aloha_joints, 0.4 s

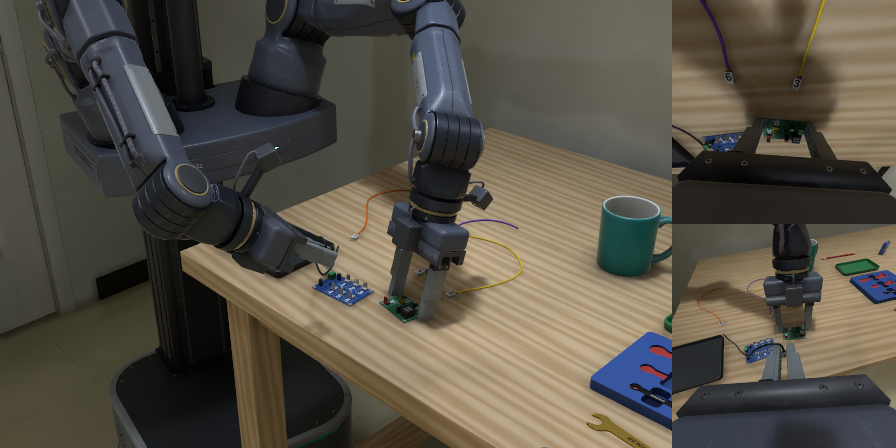R joints 3 64 -10 60 48 71 59, 621 -88 108, 1 83 -56, 100 -1 0, 7. L joints 4 79 33 47 137 -64 115, 646 34 14, 0 -26 -97, 100 -1 0, 59. Torso joints 531. Camera 1406 -527 602, -77 45 -45, 52 86 -3
[0.063, 1.382, 0.571, 0.820, 2.399, -1.112, 2.009, 0.53, 0.060, 1.112, -0.182, 1.048, 0.843, 1.239, 1.030, 0.07, 0.531]

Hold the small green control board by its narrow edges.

[0.063, 1.384, 0.571, 0.818, 2.399, -1.112, 2.008, 0.44, 0.034, 1.157, -0.166, 1.044, 0.856, 1.187, 1.030, 0.00, 0.531]
